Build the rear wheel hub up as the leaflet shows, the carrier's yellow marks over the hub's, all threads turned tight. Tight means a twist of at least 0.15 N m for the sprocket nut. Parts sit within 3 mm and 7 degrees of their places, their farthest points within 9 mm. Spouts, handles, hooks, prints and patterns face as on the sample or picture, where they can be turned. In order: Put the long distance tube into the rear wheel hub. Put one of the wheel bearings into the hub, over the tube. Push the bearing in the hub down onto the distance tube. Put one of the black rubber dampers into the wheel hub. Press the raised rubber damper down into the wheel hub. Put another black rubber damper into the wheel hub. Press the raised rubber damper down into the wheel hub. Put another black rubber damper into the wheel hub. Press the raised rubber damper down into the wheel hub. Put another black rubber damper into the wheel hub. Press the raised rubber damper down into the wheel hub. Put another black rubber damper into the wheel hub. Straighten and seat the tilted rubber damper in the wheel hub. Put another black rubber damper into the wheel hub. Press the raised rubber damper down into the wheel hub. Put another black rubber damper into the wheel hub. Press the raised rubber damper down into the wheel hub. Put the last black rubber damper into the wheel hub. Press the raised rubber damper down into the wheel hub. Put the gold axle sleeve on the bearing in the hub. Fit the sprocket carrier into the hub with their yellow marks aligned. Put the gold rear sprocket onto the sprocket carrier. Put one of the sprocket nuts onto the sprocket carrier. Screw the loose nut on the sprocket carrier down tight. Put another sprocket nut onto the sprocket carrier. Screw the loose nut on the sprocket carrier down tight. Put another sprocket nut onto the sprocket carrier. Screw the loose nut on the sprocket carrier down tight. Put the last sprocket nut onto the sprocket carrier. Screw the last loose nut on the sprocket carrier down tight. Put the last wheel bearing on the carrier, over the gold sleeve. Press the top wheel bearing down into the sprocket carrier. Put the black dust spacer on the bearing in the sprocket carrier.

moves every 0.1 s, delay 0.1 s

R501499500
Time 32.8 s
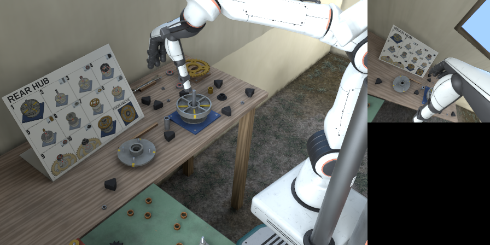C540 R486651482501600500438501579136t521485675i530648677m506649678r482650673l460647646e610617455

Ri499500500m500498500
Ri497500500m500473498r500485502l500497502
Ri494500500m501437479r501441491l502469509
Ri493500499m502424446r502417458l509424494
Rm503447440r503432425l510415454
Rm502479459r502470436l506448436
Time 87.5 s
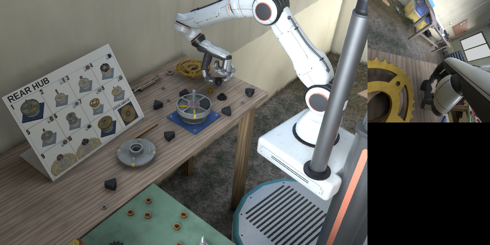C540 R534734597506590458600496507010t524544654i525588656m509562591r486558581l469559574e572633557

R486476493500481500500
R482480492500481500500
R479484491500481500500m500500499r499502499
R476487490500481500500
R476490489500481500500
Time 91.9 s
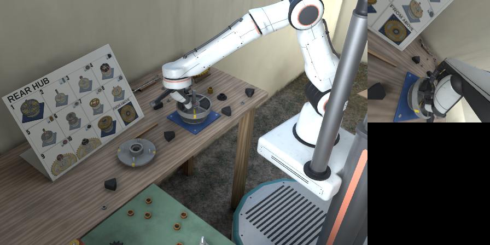C540 R498722542540589522458496591011t524544654i525588656m509564589r485561579l469559572e583616513

Rt500499500i500501500l500500501
R501500500i500501500l500500501
Rt500498500i500502500l501500500
Rl501500500
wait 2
R502496500498496503500
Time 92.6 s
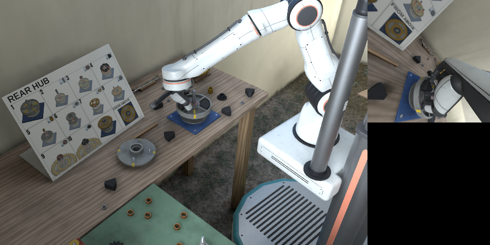C540 R498723542540589522458496591015t524541654i525591657m509564589r485561580l469559572e582617513

R503493500495491506500
R504492501494488507500r501500500l499500500
R503494501493488508500t500501500
R503495501493488508500i500501500m500499505r501499502l500499502
R503495501492487508500t500503500i500497500m500498517r500496514l502496512
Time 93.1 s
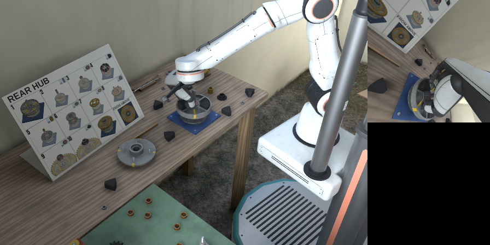C540 R498721542526595519443499582015t524542654i525591657m509564589r486561580l467559573e598611516

R503495501492487508500t500505500i500495500
R502495502492488507500l502498508
R501496502491488506500i500501499
R500498502491487506500t500502501
R499498503490487506500t500502500i500502500
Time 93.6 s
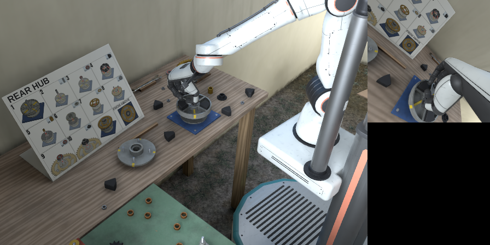C540 R498720542513599510426503567007t524546654i525588657m509561605r486557593l470555584e611608518

R499499503490488505500t500503500
R499499503491488504500t500504500
R498499504491489504500
R499498504494493503500t500503500
R500499502t500502500
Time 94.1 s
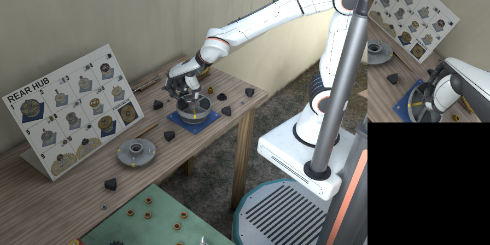C540 R496720542504600493411506546003t525551655i525590657m509562606r486557593l470555584e617608519

R501503500t500502500
R502508500t500498499i500498499
R503511500t501505497i501492497m500500497r500500498l500501498
R503512500t500502500i500496501m499500500r500500501l500501500
R503513499t500500502r500500501l500500501
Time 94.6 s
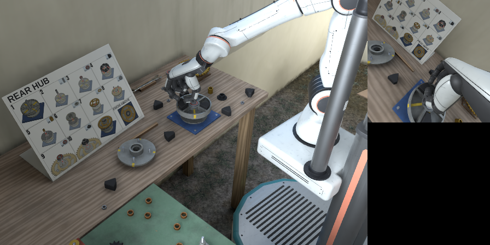C540 R496722542503600492411506545000t524555652i526585654m509562604r486557593l470556583e616608519

R504516499i500498502
R504518498501500500500t500499502i500498502
R504517497502500500500i500497502
R505518497502500500500
R505520497502500499500
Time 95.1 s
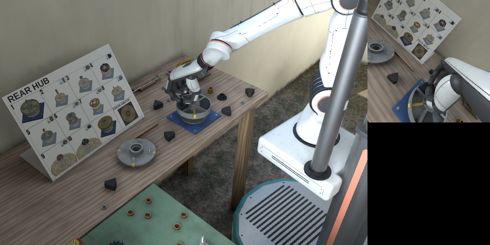C540 R496724543500600495411502545000t523556651i526583655m508561605r486557594l470555585e617608519

Ri500497502
R505520497
R505520497500500498500
Rt501495504
Rt502499502i500498500m500501499r500500499l500500499
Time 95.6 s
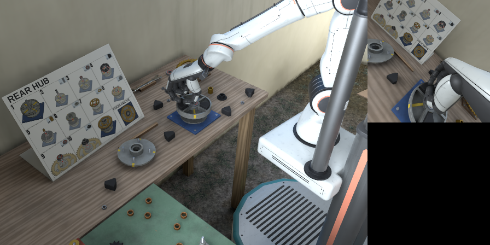C540 R496724542499600496411501545000t523556651i526583655m508561605r486557594l470555585e617608519

R505520498t503508498i502490496m500500496r500500496l501501497
R505521498t504515494i503483492m500500495l501501496
R505521498t505516494i503483492m500500495r500500496l501501496
R504520499t504512497i502488495m500500495r500500496l501501496
R504521499i502488496m500500496r500500496
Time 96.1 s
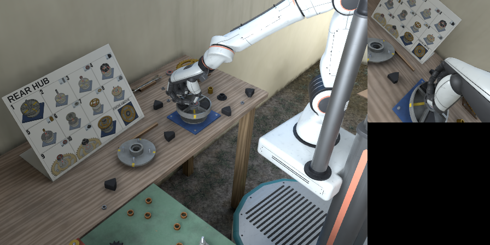C540 R496725542499600497411501545000t523561647i527577650m509562599r486557589l470557580e616608519

Rm500500496r500501496l500501497
Rm500500496r500501496l500500497
R504522500m500500496r499501496l500501497
Rm500501496r499501496l500501497
R504520500
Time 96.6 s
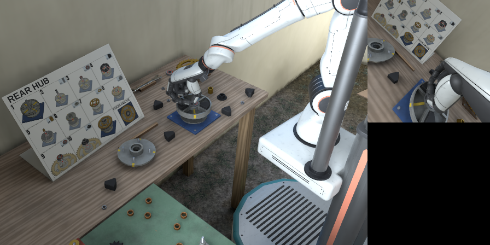C540 R496725542499600497411501545000t523561647i527577650m509562592r486558583l470558575e616608519

R504511500t503507500i501492499m500500502r500500501l501499501
R504500500t502496504i499501503m500499507r500499503l500500504
R504491500501502498500t501487506i498508505m500500512r500499508l500498505
R503485500503505498500t501486505i498509504m500500510
R501486499505509498500m500500507l500499503
